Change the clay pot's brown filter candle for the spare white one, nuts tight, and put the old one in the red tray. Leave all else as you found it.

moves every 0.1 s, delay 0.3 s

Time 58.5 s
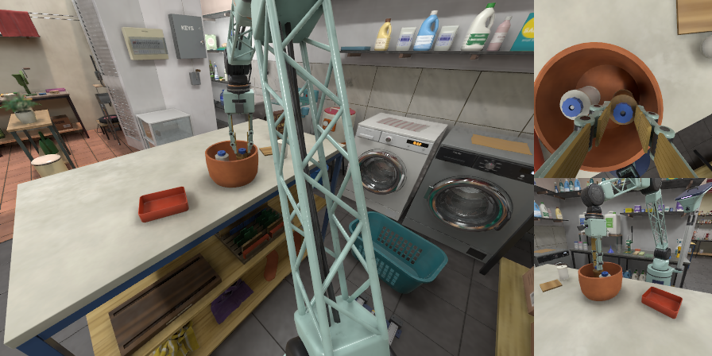C532 R473593464499600500599501511047e505468357

R500500499500541500500
R500500499500541500500
R500500500500541500500
R500500500499541500500
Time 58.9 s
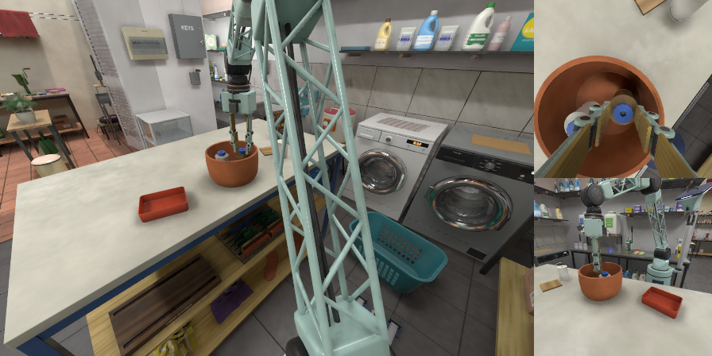C532 R473593464499600500591501459047e505468357

R500500500499541500500
R500501501500541500500
R500500500500541500500
R500499500500541500500
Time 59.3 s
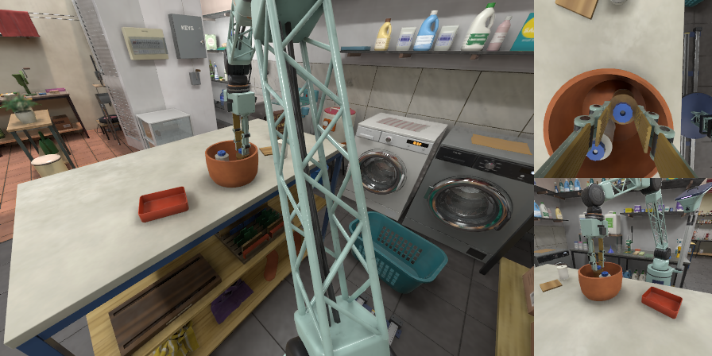C532 R472593464499600500551501414047e505468357

R500500500499541500500
R500500500499541500500
R500500500500541500500
R500500500500541500500
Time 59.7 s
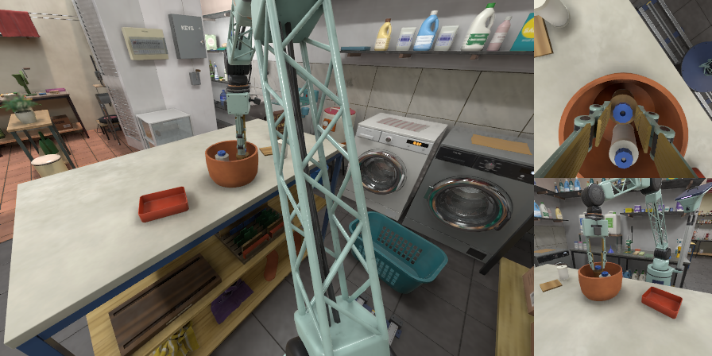C532 R473593464499600500493500400047e505468357

R500500500500541500500
R500500500499541500500
R500500500499541500500
R500500500500541500500
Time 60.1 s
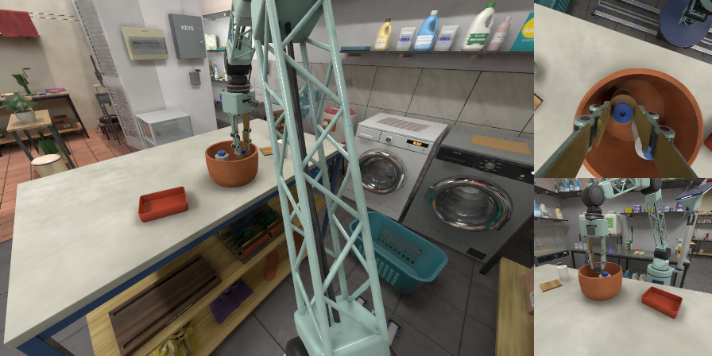C532 R472593464499600500437500422047e505468357

R500500500500541500500
R500500500500541500500
R500500500499541500500
R500500500499541500500
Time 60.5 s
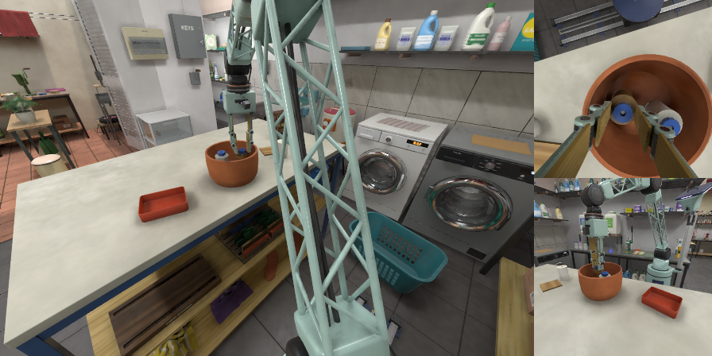C532 R473593464499600500404499472047e505468357

R500500500500541500500
R500500500500541500500
R500500500500541500500
R500500500500541500500
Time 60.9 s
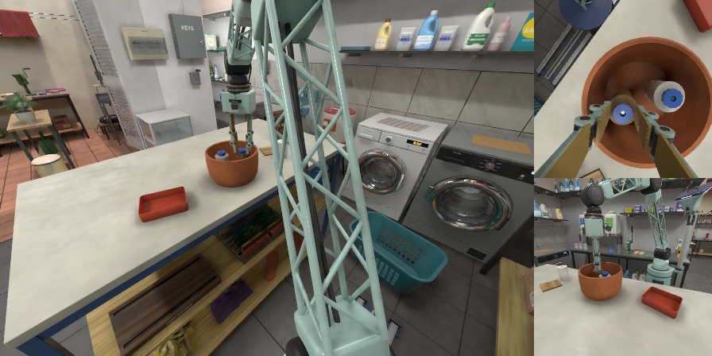C532 R473593464499600500405499532047e505468358

R500500500500541500500
R500500500499541500500
R500500500499541500500
R500500500500541500500
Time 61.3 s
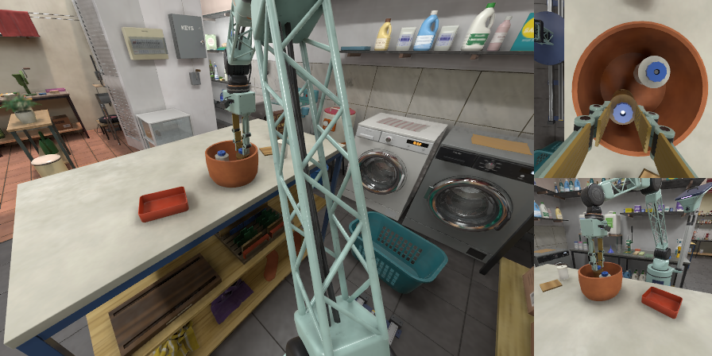C532 R473593464499600500441500581047e505468357

R500500500500541500500
R500500500500541500500
R500500500500541500500
R500500499500541500500
